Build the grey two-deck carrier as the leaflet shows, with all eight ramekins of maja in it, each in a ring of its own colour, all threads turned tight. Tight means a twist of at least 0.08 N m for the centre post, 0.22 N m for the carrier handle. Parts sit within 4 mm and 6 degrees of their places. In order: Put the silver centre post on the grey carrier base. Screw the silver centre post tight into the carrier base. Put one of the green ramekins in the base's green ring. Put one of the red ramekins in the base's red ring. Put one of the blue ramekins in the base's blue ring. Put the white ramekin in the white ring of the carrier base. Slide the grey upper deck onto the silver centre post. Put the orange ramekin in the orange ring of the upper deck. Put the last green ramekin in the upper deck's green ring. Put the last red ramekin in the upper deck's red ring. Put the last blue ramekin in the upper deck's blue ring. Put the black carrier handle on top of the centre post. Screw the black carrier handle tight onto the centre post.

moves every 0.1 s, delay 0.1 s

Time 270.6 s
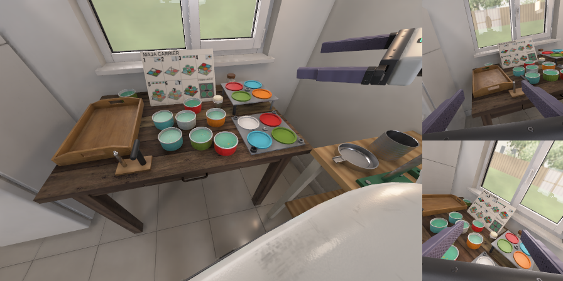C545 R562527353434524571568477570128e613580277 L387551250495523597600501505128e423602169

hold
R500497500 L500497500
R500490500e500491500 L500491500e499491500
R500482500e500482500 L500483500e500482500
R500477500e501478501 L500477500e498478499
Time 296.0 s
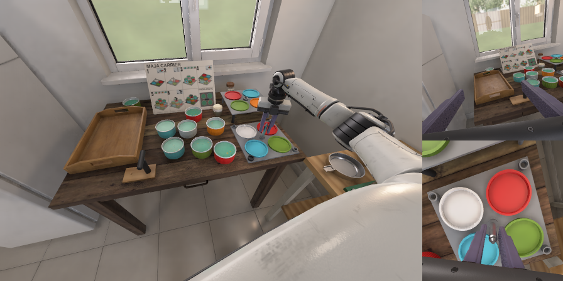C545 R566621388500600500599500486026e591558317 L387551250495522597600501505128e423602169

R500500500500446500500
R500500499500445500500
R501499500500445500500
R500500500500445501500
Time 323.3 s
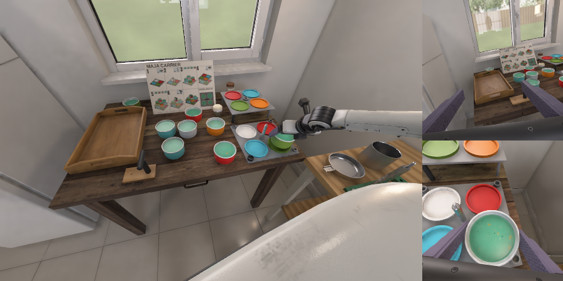C545 R585620379503582557600500494104e625533286 L387551250495523597600501505128e423602169

hold
R500506499
R500512499500501499500
R500513500
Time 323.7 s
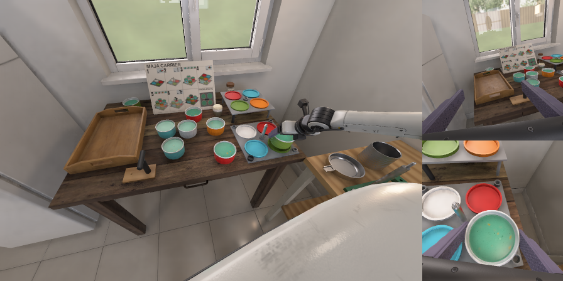C545 R585622379503582557600500494104e625534286 L387551250495523597600501505128e423602169

R500508500
R499504499
R500503500500500500515
hold
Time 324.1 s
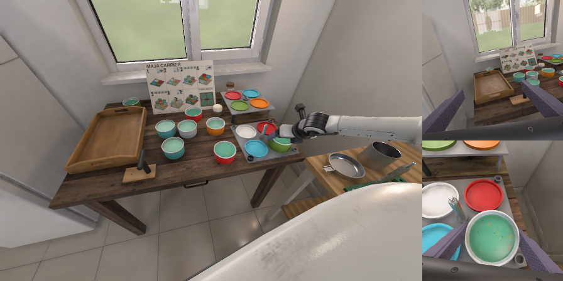C545 R585626379504582557600500493104e624537288 L387551250495523597600501505128e423602169

hold
hold
hold
hold
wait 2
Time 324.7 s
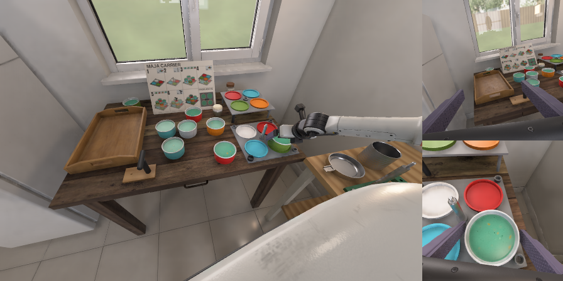C545 R585626379504582557600500493119e624537288 L387551250495523597600501505128e423602169

hold
hold
R501501499
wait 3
R500489500
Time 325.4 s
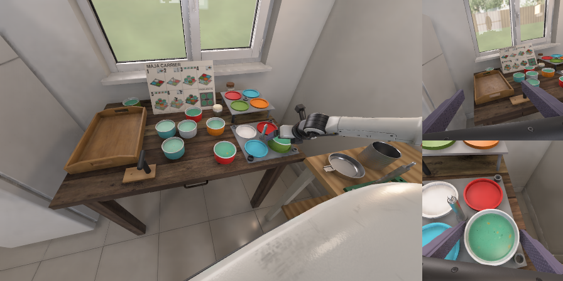C545 R585626379504582557600500493119e624537288 L387551250495523597600501505128e423602169

R500477500
R500470500
R499468500
R499471500
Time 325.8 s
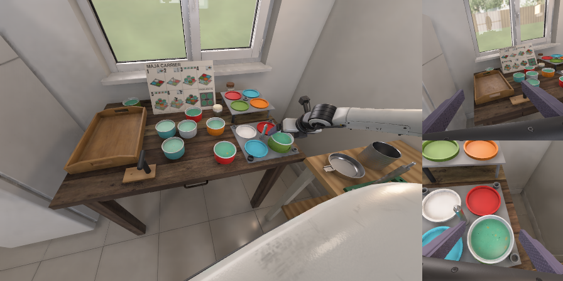C545 R585616379504582557600500493119e625533286 L387551250495523597600501505128e423602169

R497476499500499500500
R487484495
R475492489500498500509
R461497485500494500500
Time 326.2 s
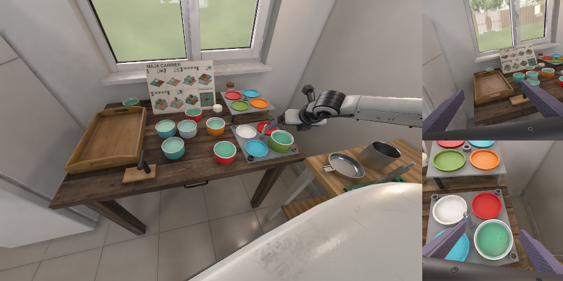C545 R581607377504582557600500494119e626529284 L387551250495522597600501505128e423602169

R452500482500491500500
R446504482500489500500
R444506484500488500500
R443507484500488500500
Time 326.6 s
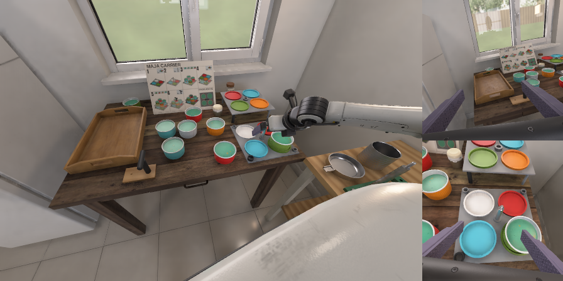C545 R559607369495582557600499509128e624536288 L387551250495523597600501505128e423602169

R443507484500489501500
R444507484500489501500e479532522
R445508484500489500500
R448508485500490500500
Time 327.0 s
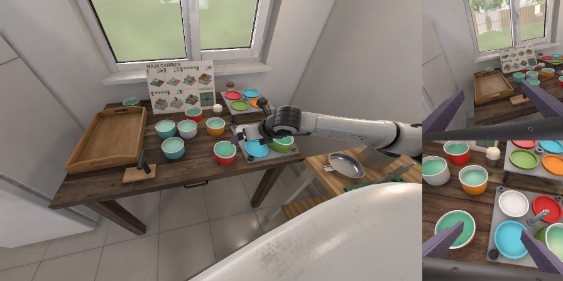C545 R534610362485582556597499526128e616551298 L387551250495523597600501505128e423602169

R454509486500492501500
R466508490500495501500
R478508493500497500500
R489504497
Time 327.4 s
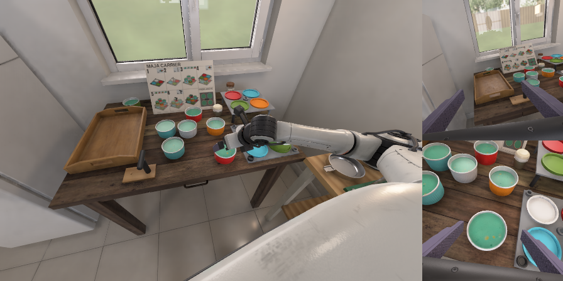C545 R516614357480582554593500536128e604564305 L387551250495523597600501505128e423602169

R497501499
R500500500
hold
R500502501
R499509504
R498516506
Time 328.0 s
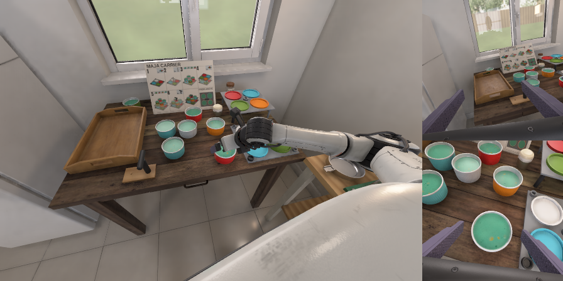C545 R514615356479582554593500536128e602566306 L387551250495523597600501505128e423602169

R496521508
R496523510
R497521509
R497517507
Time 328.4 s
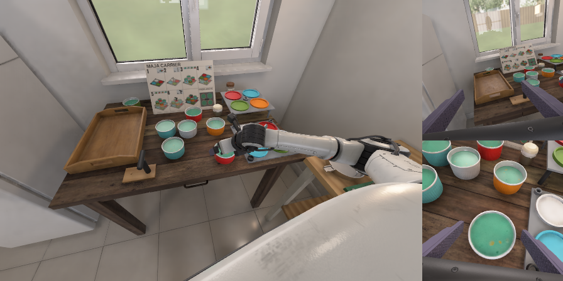C545 R513624360479582554593500536128e600569306 L387551250495523597600501505128e423602169

R498509504
R499502501
hold
R500500500500500501463
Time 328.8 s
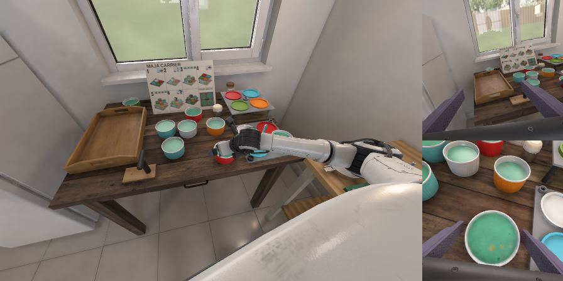C545 R512628362479582554593500536128e599571306 L387551250495523597600501505128e423602169

hold
hold
hold
hold
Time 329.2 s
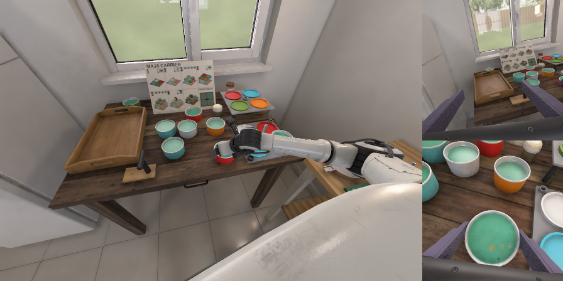C545 R512628362479581554593500536103e599571305 L387551250495523597600501505128e423602169

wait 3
R500493500
R500486500
R500483501501500500500
R500485500
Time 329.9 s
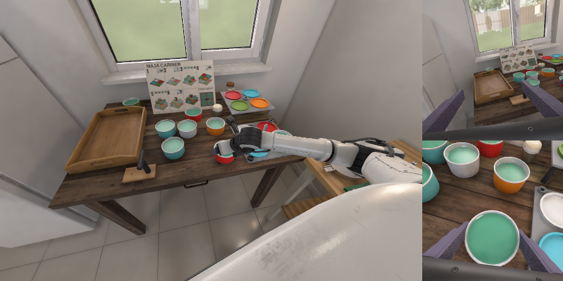C545 R512626362479582554593500536103e599570306 L387551250495523597600501505128e423602169

R503487503
R506489508
R509491513500501500500
R512491516500502500500
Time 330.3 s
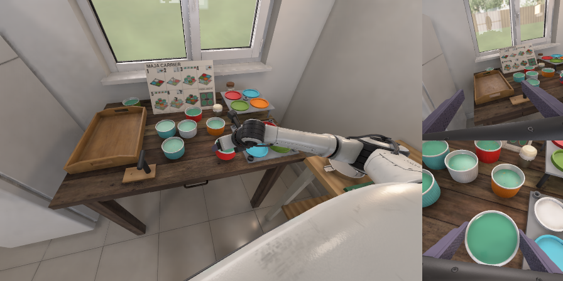C545 R514621363479582554593500536103e600568306 L387551250495523597600501505128e423602169

R516491520501504500500e505490501
R519491525501505500500e504490502
R521490528500506500500e503492502
R524490530500508500500e502493502
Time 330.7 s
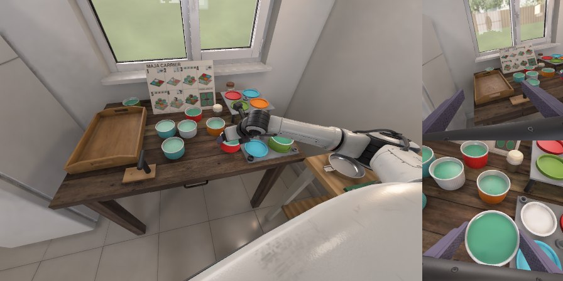C545 R520618373482581555595500531103e602564307 L387551250495523597600501505128e423602169

R525490531501508500500e501493502
R525492530501508500500
R526491530501508500500
R526491530501507500500
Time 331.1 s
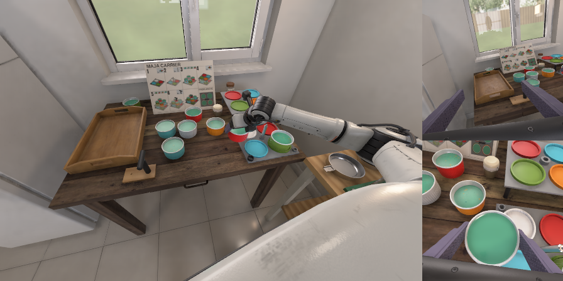C545 R531615386488582557598500520103e602562308 L387551250495523597600501505128e423602169

R527492529500507500500
R528492528500508500500
R529493526501508500500
R530494525501508500500
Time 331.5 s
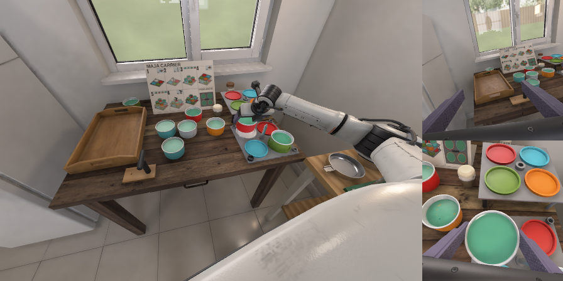C545 R543612400495582557600500508103e601561309 L387551250495523597600501505128e423602169

R532496522501508499500
R533497517500507499500
R533500512500506500500
R533502507501506500500
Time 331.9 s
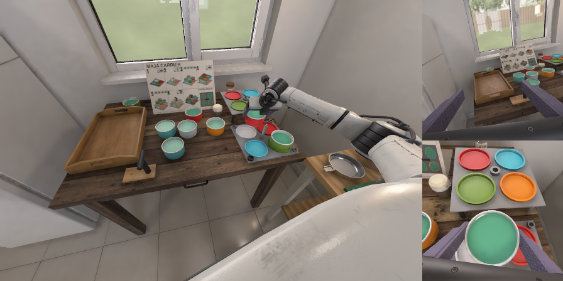C545 R557611410502582558600500497103e600560310 L387551250495523597600501505128e423602169

R533507501501506500500
R531508498500506500500
R526510496500504500500
R519510496500502499500
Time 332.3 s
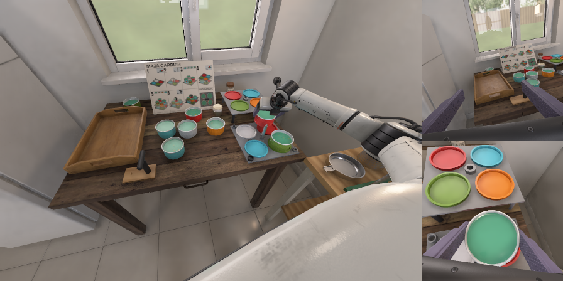C545 R572614412507581558599500488103e604558307 L387551250495523597600501505128e423602169

R512510496500501499500
R507509497
R504504499
hold
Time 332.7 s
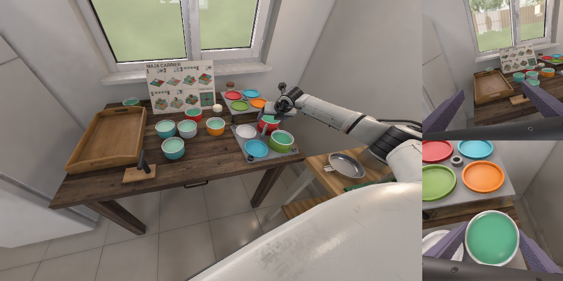C545 R578620410508581558599500486103e607558305 L387551250495523597600501505128e423602169

R500498499
hold
R500499499
R499505500
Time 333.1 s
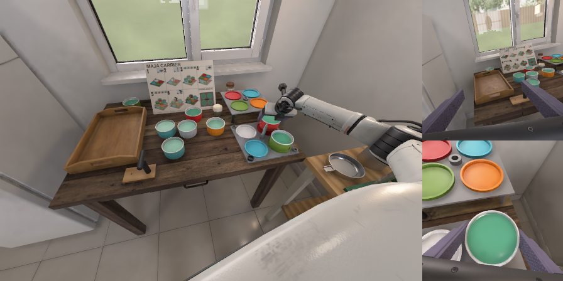C545 R578620410509581557599500486103e607559305 L387551250495523597600501505128e423602169

R498511500
R499511500
R499507500
R499504499
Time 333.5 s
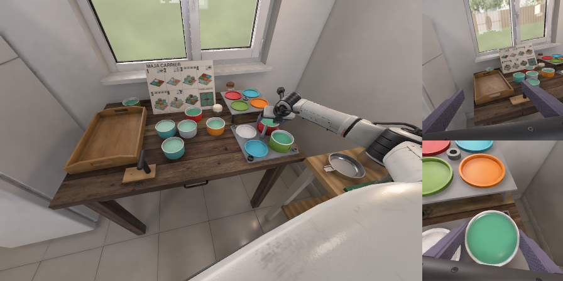C545 R578625411509581558599500486103e606560305 L387551250495523597600501505128e423602169

R500503499500500500516
hold
hold
hold
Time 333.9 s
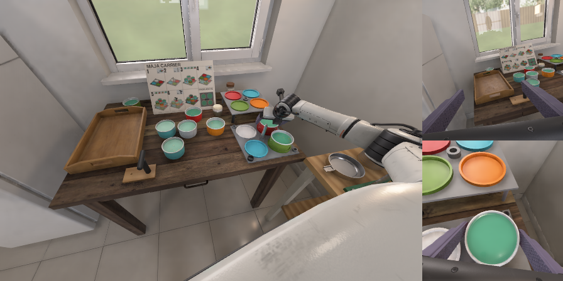C545 R578626411508581558599500486119e606561305 L387551250495523597600501505128e423602169

hold
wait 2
R500489500
R500477500
R500471500
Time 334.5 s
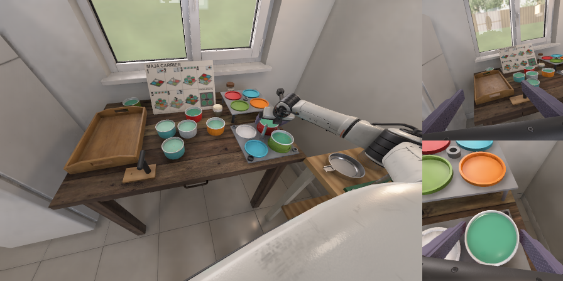C545 R578624411509581558599500486119e606560305 L387551250495523597600501505128e423602169

R498472499
R490478497
R478484493500499501509
R463488488500496500500
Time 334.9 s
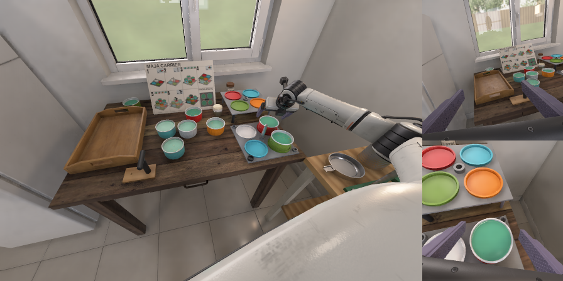C545 R576612410508581558599500486119e607557306 L387551250495522597600501505128e423602169

R452491484500493500500
R445495482500489500500e492502507
R442497481500487500500
R441498480499486500500
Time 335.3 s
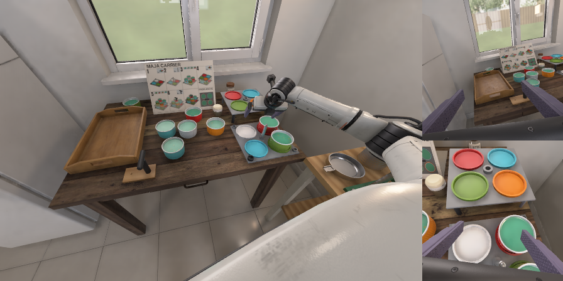C545 R556608403502581558600500496128e605557308 L387551250495523597600501505128e423602169

R441500479499486500500
R441501479500486501500
R441502478500486501500
R441502478500486500500
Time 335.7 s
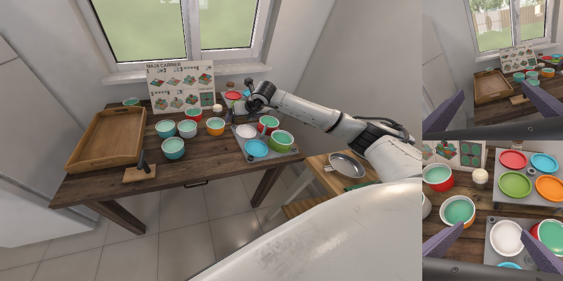C545 R530607394490581557598500518128e598561312 L387551250495523597600501505128e423602169

R441503478500486500500
R441503478500486500500
R442503477500486500500
R442503477499486501500
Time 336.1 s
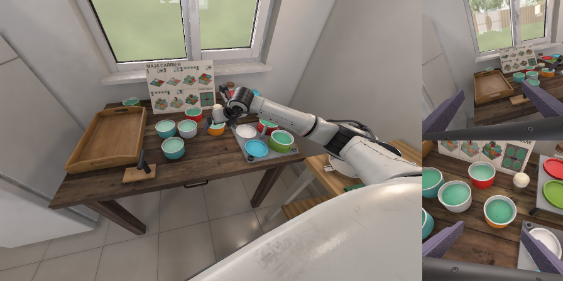C545 R503609384478581554592500539128e586566316 L387551250495523597600501505128e423602169

R442504477499486501500
R442504477500486500500
R442504477500487500500
R446504478500490501500e464502505
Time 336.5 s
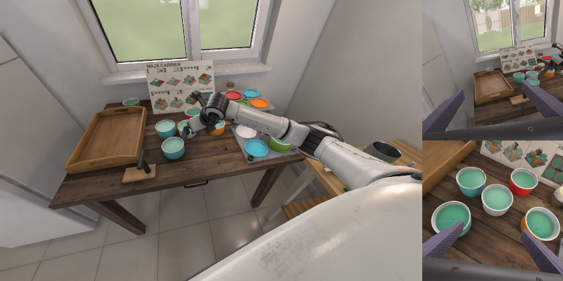C545 R477610373467582547582500557128e570570320 L387551250495523597600501505128e423602169

R452506481500492501500
R464506486
R476507490500498500500
R488504495
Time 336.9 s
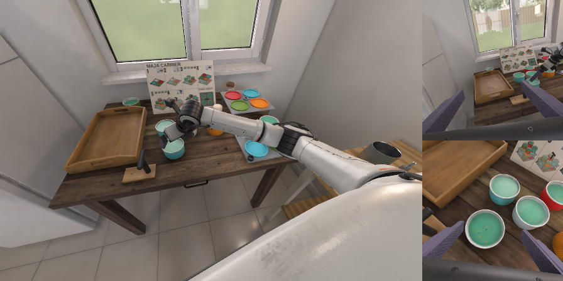C545 R456613365461582543574500567128e555571321 L387551250495523597600501505128e423602169

hold
hold
hold
R498509503
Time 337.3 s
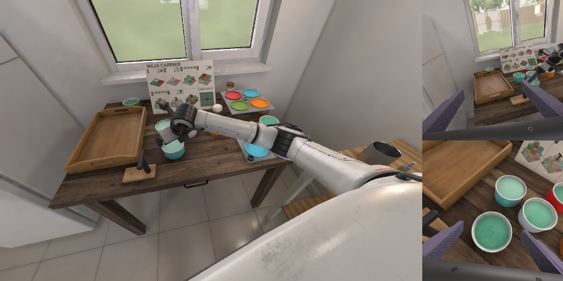C545 R453614363461582543574500567128e552572321 L387551250495523597600501505128e423602169

R496517506
R494522507
R493524507
R494522506501500501500
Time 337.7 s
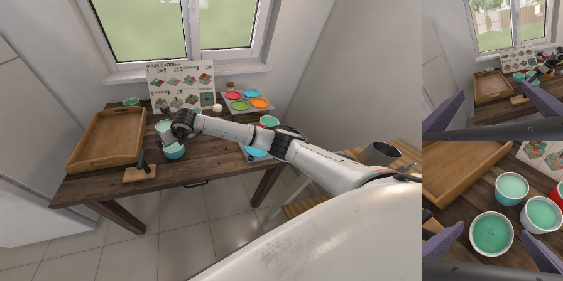C545 R452620365461582543574500567128e551573320 L387551250495523597600501505128e423602169

R496517506
R497510503
hold
R500500500
